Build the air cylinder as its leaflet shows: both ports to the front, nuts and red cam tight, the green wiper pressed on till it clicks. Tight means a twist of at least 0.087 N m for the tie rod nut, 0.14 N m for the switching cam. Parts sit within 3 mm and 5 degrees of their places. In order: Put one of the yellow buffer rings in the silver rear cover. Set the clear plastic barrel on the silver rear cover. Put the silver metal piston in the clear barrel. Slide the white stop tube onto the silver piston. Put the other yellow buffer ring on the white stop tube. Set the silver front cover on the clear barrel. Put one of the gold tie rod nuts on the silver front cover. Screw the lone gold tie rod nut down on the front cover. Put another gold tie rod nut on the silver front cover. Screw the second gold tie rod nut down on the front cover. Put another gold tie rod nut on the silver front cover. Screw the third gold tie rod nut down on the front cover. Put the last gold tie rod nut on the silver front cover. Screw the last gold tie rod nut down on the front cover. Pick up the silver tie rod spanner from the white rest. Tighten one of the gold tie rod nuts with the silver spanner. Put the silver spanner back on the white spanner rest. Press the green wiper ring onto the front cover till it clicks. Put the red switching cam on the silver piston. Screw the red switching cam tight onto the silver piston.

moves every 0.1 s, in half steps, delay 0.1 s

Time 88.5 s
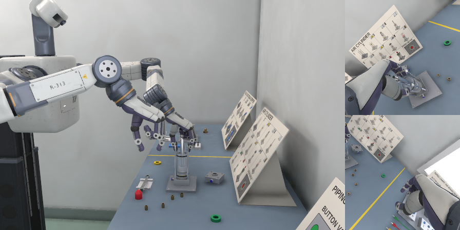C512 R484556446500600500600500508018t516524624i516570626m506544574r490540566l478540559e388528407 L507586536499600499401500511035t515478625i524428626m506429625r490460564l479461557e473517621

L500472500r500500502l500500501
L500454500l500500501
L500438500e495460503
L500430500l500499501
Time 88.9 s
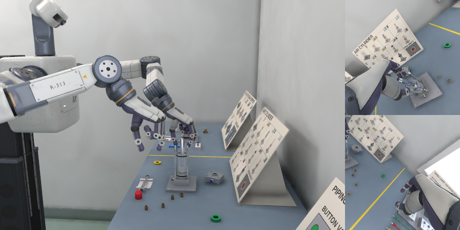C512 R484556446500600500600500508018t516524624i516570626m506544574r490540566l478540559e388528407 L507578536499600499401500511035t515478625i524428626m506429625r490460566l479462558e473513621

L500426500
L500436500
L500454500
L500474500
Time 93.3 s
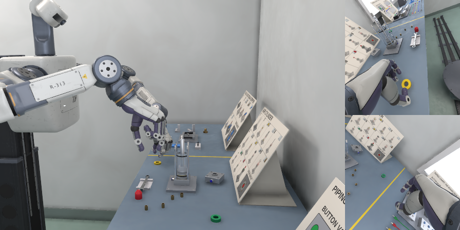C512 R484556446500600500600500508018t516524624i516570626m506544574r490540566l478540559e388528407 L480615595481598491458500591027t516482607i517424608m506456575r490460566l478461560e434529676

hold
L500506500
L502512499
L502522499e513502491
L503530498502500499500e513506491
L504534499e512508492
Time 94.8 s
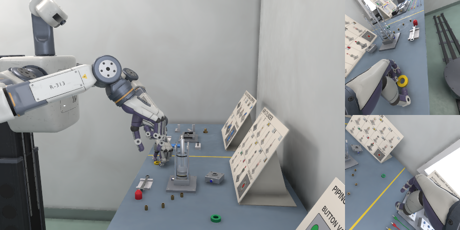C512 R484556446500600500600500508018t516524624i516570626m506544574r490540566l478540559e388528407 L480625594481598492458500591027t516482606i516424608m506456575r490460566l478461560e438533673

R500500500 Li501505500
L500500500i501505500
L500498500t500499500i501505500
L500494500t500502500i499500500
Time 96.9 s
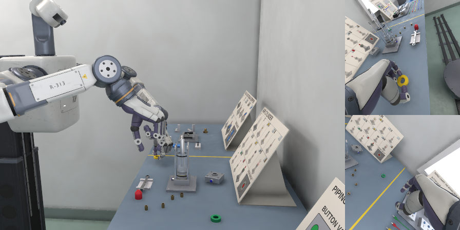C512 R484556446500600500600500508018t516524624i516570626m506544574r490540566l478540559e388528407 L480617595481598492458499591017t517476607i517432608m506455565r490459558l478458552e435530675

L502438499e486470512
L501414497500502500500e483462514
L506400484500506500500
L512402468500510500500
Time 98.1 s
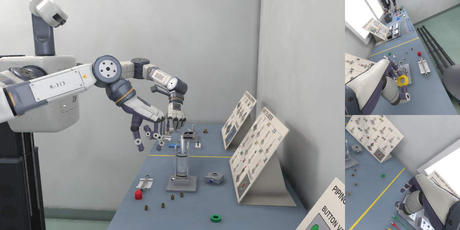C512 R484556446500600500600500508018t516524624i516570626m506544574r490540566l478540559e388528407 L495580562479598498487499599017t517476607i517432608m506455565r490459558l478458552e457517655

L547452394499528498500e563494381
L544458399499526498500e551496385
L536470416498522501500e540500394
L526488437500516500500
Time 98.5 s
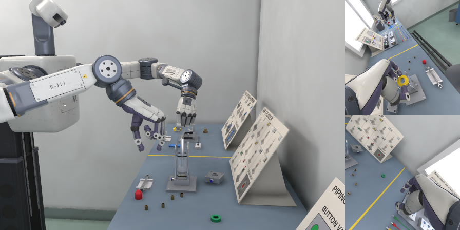C512 R484556445500600500600500508018t516524624i516570626m506544574r490540566l478540559e388527407 L504571540479598501507500600017t517476607i517432608m506455565r490459558l478458552e471516628

L516502466500508500500
L507510486
hold
hold
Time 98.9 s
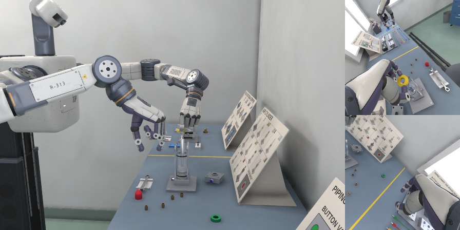C512 R484556446500600500600500508018t516524624i516570626m506544574r490540566l478540559e388527407 L506572536479598502511500599017t517476607i517432608m506455565r490459558l478458552e473517622

hold
hold
hold
L500500500500502500500
hold
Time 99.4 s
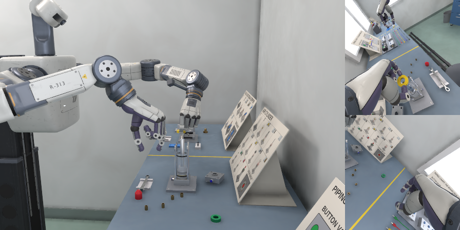C512 R484556446500600500600500508018t516524624i516570626m506544574r490540566l478540559e388527407 L506572536479598502511500599017t517476607i517432608m506455565r490459558l478458552e473517622

hold
L502502499
L502506499
L503512501
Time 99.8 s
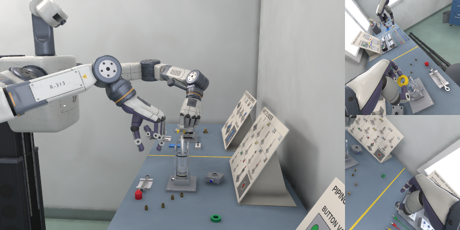C512 R484556446500600500600500508018t516524624i516570626m506544574r490540566l478540559e388527407 L507572536479598502511500599017t517476607i517432608m506455565r490459558l478458552e473518622

L503516501
L503522501
L502524499
L502528499
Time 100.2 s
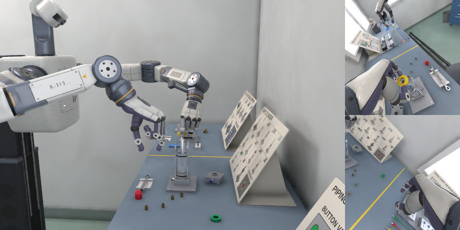C512 R484556446500600500600500508018t516524624i516570626m506544574r490540566l478540559e388527407 L507575536479598502511500599017t517476607i517432608m506455565r490459558l478458552e473520621

L502528499
L500530500
L500530500
L500524500
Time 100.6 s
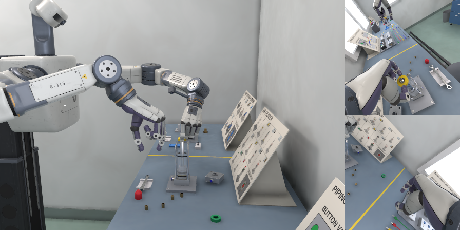C512 R484556446500600500600500508018t516524624i516570626m506544574r490540566l478540559e388527407 L507581535479598502511500599017t517476607i517432608m506455565r490459558l478458552e473523621

L500516500
hold
hold
hold
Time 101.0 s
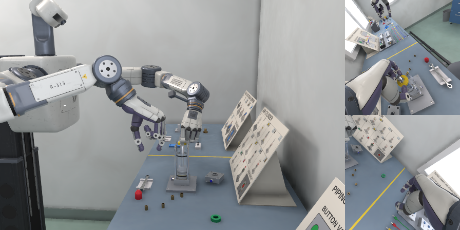C512 R484556446500600500600500508018t516524624i516570626m506544574r490540566l478540559e388527407 L507584535479598502511500599017t517476607i517432608m506455565r490459558l478458552e473525621

Lt500499499i501504499r500499500
Li500501500
Lt500501500i500499500r500501500
Lt499504500i499497499r500501500
Lt499506501i499495499
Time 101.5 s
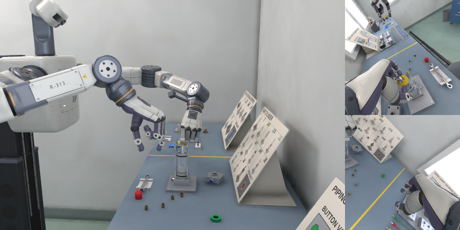C512 R484556446500600500600500508018t516524624i516570626m506544574r490540566l478540559e388527407 L507584535479598502511500599019t517477607i517431608m506455565r490459558l478458552e473525621

Lt499506500i499494500m500501504r500500503l500501501
Lt500502500m500501507r500500504l501503503
Li500498500m500501507r500501503l500501503
Lm500500505r500500502l500500502
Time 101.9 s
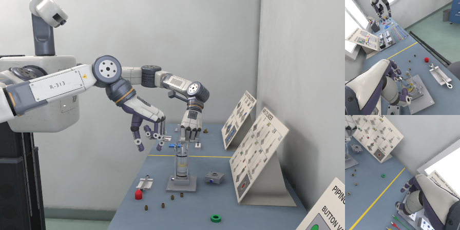C512 R484556446500600500600500508018t516524624i516570626m506544574r490540566l478540559e388527407 L507583535479598502511500599027t516482607i516425608m506457570r490459561l479461554e473525621

L500496500r500500502l500500502
L500492500r500500502e500484500
L500476500m500500501r500500502l500500502e499478503
L500460500r500500502
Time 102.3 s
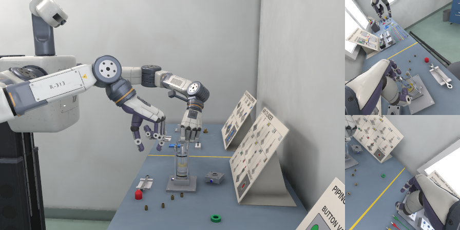C512 R484556446500600500600500508018t516524624i516570626m506544574r490540566l478540559e388527407 L507582536479598502511500599027t517482607i516424608m506456574r490459563l478461557e473522621

L500444500r500500502l500500502
L500436500
L500446500r500500501l501500501
L500460500
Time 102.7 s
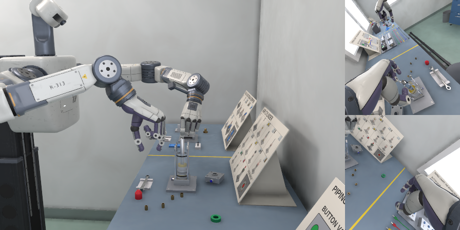C512 R484556446500600500600500508018t516524624i516570626m506544574r490540566l478540559e388528407 L507572535479598502511500599027t517482607i516424608m506457574r490459565l478461559e473518622

L500482500l501500501
hold
hold
hold
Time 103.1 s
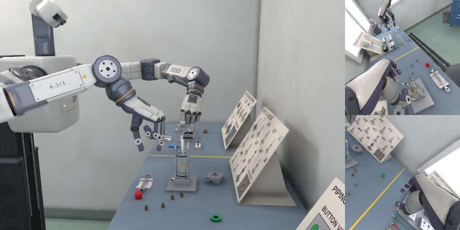C512 R484556446500600500600500508018t516524624i516570626m506544574r490540566l478540559e388528407 L507568535479598502511500599027t517482607i516424608m506457574r490459566l479461560e473517622

Lt500501503i500497505m500500504
Lt502509512i501488514m499495522
L500500500t502519516i502477515m498472543
Lt497524512i504476509m498448543
Lt498519504i506488503m500446525
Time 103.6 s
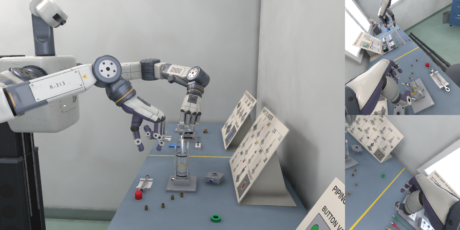C512 R484556446500600500600500508018t516524624i516570626m506544574r490540566l478540559e388528407 L507569535479598502511500599059t518497622i518404624m504441611r490459566l479461560e473517622

Lt498511499i505496500m503468505
Li503499500m502485500
hold
Lm500497500
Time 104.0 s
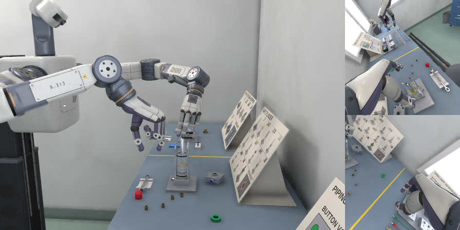C512 R484556446500600500600500508018t516524624i516570626m506544574r490540566l478540559e388528407 L507568535479598502511500599096t515512623i523396625m506395626r490459566l479461560e473517622

hold
L500500500500498500500t500492501i500504501m500505499
L504504502500496500500t500490501i500511501m500512500
L509508503500490500500i500512501m500512500
L519520507501482502500t499494500i500504499m500505500e497500509
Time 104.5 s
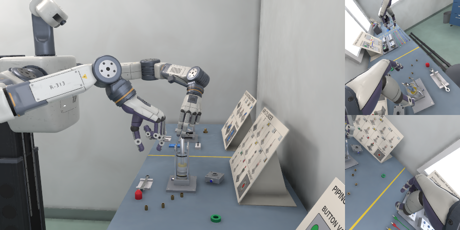C512 R484556446500600500600500508018t516524624i516570626m506544574r490540566l478540559e388528407 L507569536479598502510500600085t516503624i523403626m506403625r490459566l479461560e473517622

L527528508499472503500t500498500i500500499e499506510
L537538512499464503500t500491501i500502500m500504500r500500499l500500499e499510513
L539542512499458503500t500498500m500503500r500501500l500501500e497510517
L543544515499456503500i500502500
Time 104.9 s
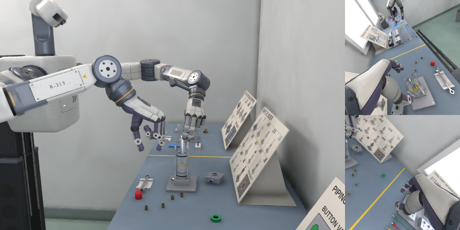C512 R484556446500600500600500508018t516524624i516570626m506544574r490540566l478540559e388527407 L513574537477597498491500600074t515497625i523407625m506408625r490460566l479461559e472518625

L542542513499456503500r500500501
L542544513499456503500t500501500
L540544514499458503500
L542544516497458502500
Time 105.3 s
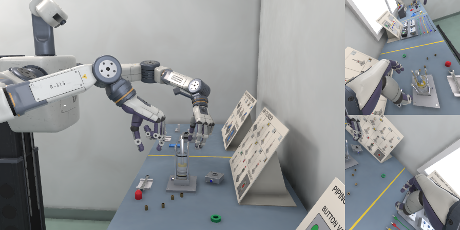C512 R484556446500600500600500508018t516524624i516570626m506544574r490540566l478540559e388527407 L521583539476597491463499593075t515498624i523408625m506408625r490460566l479461560e472521627

L543544515497456502500
L540544514497456502500e502498499
L540544514499458503500e503494493
L539542512498458501500
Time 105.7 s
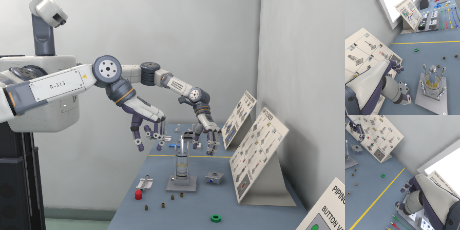C512 R484556446500600500600500508018t516524624i516570626m506544574r490540566l478540559e388527407 L529591542478596483438500578075t515498624i523408625m506408625r490460566l479461560e472521627

L540544514498456501500
L539542512498458501500
L537544512498460501500
L530546509498468501500
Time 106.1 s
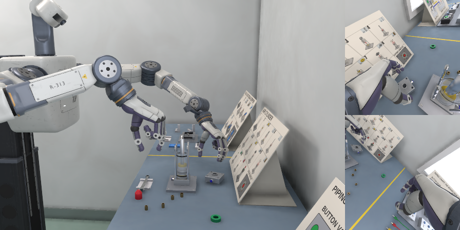C512 R484556446500600500600500508018t516524624i516570626m506544574r490540566l478540559e388527407 L536598544482596477421500561075t515498624i523408625m506408625r490460566l479461560e472521625

L522544507498478501500
L512536504500488500500
L506526501
L500514500
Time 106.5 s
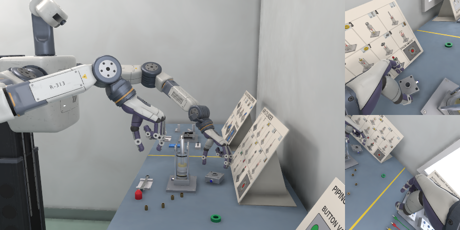C512 R484556446500600500600500508018t516524624i516570626m506544574r490540566l478540559e388527407 L540607545485595473412500547075t515498624i523408625m506408625r490460566l479461560e473524620

hold
hold
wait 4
L502506499
L502514499e499508496
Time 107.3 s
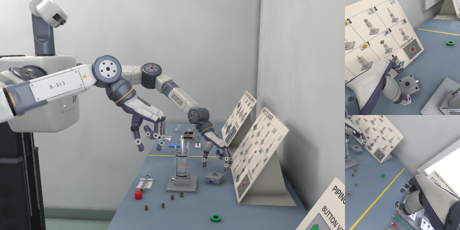C512 R484556446500600500600500508018t516524624i516570626m506544574r490540566l478540559e388527407 L540608545486595473412500547075t515498624i523408625m506408625r490460566l479461560e473524620

L501530497498500501500e501520490
L502538499
L500542500
L500534500
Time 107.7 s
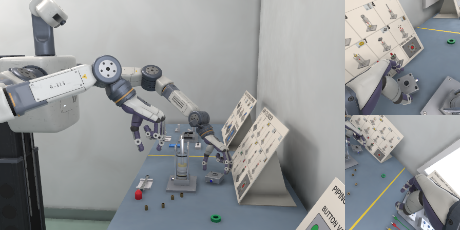C512 R484556446500600500600500508018t516524624i516570626m506544574r490540566l478540559e388528407 L541614545485595473412500547075t515498624i523408625m506408625r490460566l479461560e473529619

L500524500
L500516500
hold
hold
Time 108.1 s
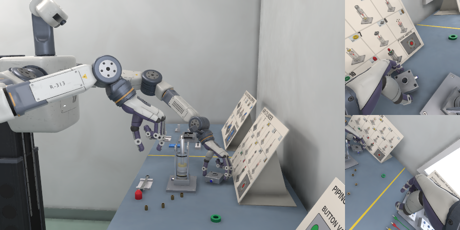C512 R484556446500600500600500508018t516524624i516570626m506544574r490540566l478540559e388528407 L541618545485595473412500547075t515498624i523408625m506408625r490460566l479461560e473533618

hold
Lt500495500i500506500m500505500
hold
Lt500495500i500506500m500505500
Lt500495500i500506500m500505500
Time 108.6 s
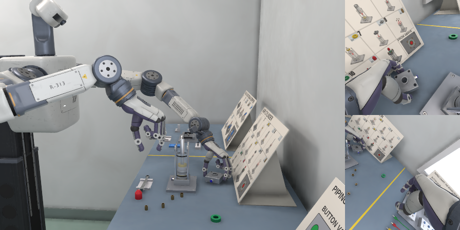C512 R484556446500600500600500508018t516524624i516570626m506544574r490540566l478540559e388528407 L541618545485595472412500547066t515494624i523414625m506413625r490460566l479461560e473532618

Lt500495500i500506500m500505500
Lt500495500i500505500m500505500
Lt500501500i501500500m500505500
Lt500499500i500501500m500501500
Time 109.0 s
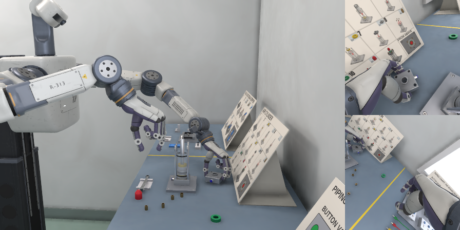C512 R484556446500600500600500508018t516524624i516570626m506544574r490540566l478540559e388528407 L541618545485595472412500547058t515492624i524418625m506419625r490460566l479461560e473532618

Lt500490500i500504500m500503500r500500498l500499499
Lt501481499i499508500m500506499r500500497l500500497
Lt501478497i499510499m500509498r500500497l501500497
Lr500500497l501499497
L502500499t501479497i499512499m500511498r500500497l501499497
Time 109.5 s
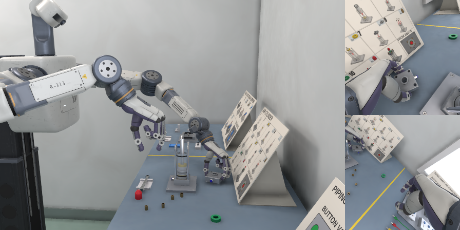C512 R484556446500600500600500508018t516524624i516570626m506544574r490540566l478540559e388528407 L541618545485595472412500547055t515489624i524419625m506419625r490460563l479461556e473532618

L502498499r500500497
L500494500r500500497l500500498
L500490500
L500480500r500499497l500500498
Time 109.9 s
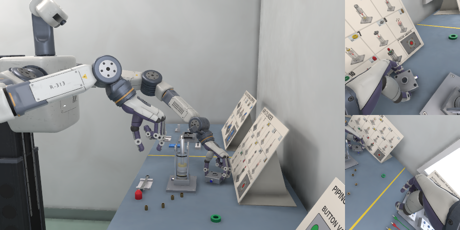C512 R484556446500600500600500508018t516524624i516570626m506544574r490540566l478540559e388528407 L541618545485595472412500547055t515489624i524419626m506419625r491460560l479460554e473532618

L500470500
L500466500
L500468500r499499499l500499499
L500478500
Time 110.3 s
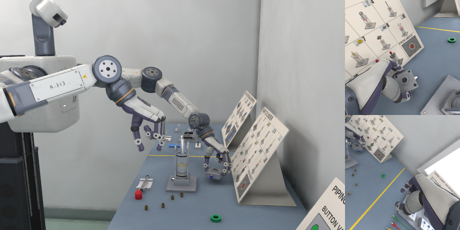C512 R484556446500600500600500508018t516524624i516570626m506544574r490540566l478540559e388528407 L541613545485595472412500547055t515489624i524419626m506419625r491459557l479460552e473529619

hold
Lt502479497r500499499l500499499
L500498500
hold
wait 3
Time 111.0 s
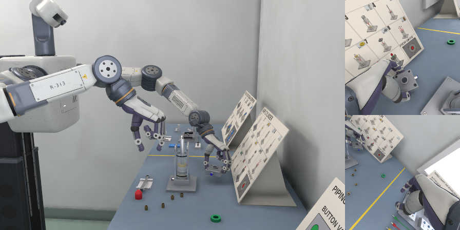C512 R484556446500600500600500508018t516524624i516570626m506544574r490540566l478540559e388528407 L541611545485595473412500547055t515489624i524419626m506419625r490458556l478458551e474527619

L500486500
L498470501
L500440500
L498416501e497438514
L500392500e494426516
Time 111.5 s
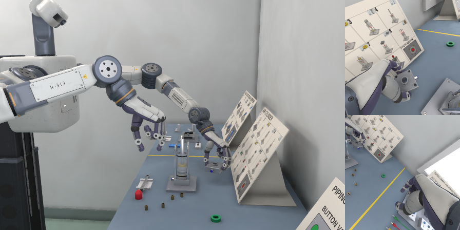C512 R484556446500600500600500508018t516524624i516570626m506544574r490540566l478540559e388528407 L541604545485595472411500547055t515489624i524419626m506419625r490458556l478458551e473520621

L497380499e491424518
L497382499500504500500e488432518
L493392497500508500500
L485416496500516500500
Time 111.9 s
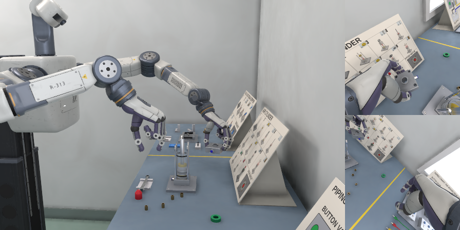C512 R484556446500600500600500508018t516524624i516570626m506544574r490540566l478540559e388527407 L541582545485595473412500548055t515489624i524419626m506419625r490458556l478458551e471506625

L476436492498526501500
L468460492498534501500
L465476490498540501500
L462484489500542500500
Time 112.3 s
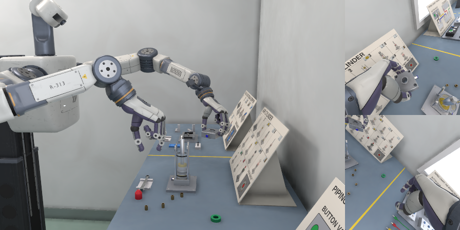C512 R484556446500600500600500508018t516524624i516570626m506544574r490540566l478540559e388527407 L535571543481595475422500562055t515489624i524419626m506419625r490458556l478458551e470508629

L460484486500544500500e503520501
L458482487500544500500e506514494
L458484487498544501500e504514492
L458484487498544501500
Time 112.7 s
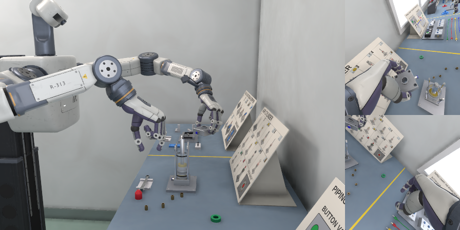C512 R484556446500600500600500508018t516524624i516570626m506544574r490540566l478540559e388527407 L528568541475595482443500582055t515489624i524419626m506419625r490458556l478458551e471511629

L460484486498544501500
L460482486501544502500
L460484486501542502500
L460482486501542502500
